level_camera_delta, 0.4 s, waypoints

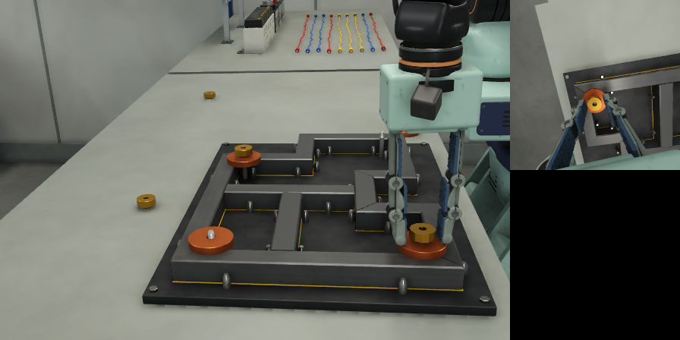R 179 326 630, 1 100 -1, -100 1 3, 38. Base. Camera 1251, -2 37 93, 100 5 0

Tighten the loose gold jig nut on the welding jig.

R500499500498396501500 B500500500
